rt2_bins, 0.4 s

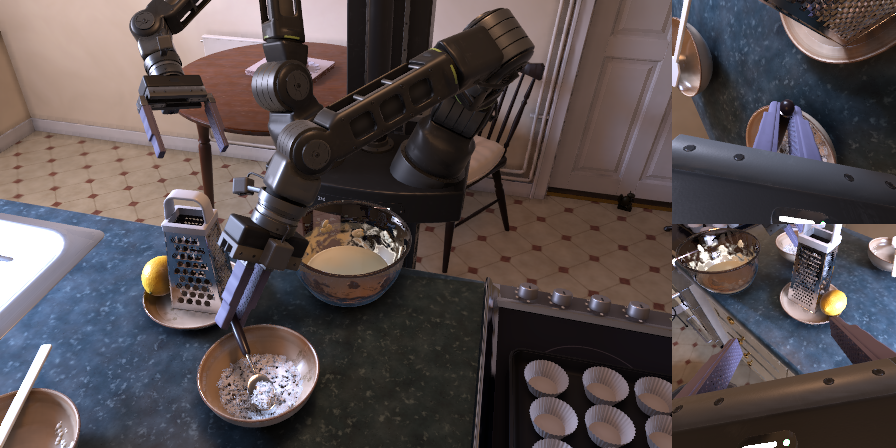R 361 -266 1074, 60 55 -58, 76 -62 21, 110. L 669 -62 989, 49 -30 -82, -60 56 -57, 13. Camera 1160 229 1551, -78 -22 -59, -27 96 0

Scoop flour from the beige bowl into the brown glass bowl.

0 128 128 128 128 128 128 0 119 123 145 142 113 126 254
